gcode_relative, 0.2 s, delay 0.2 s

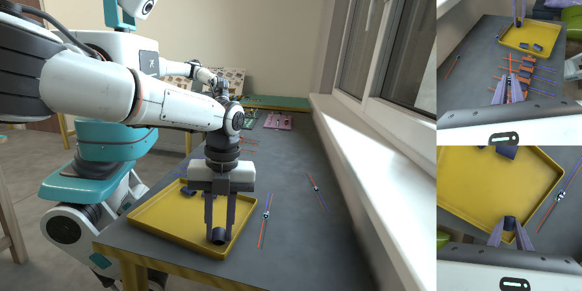R 361 -319 21, 0 0 -100, 100 -1 0, 30. L 383 61 96, 12 -68 -72, -98 -17 0, 11. Base. Camera 349 -743 378, 1 94 -34, 100 1 3

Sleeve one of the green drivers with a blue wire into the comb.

T1 G91 G1 X0.0 Y0.0 Z6.0 A0.0 B0.0 C0.0 S27.3
T2 G91 G1 X0.0 Y0.0 Z0.0 A0.0 B0.0 C0.0 S8.0
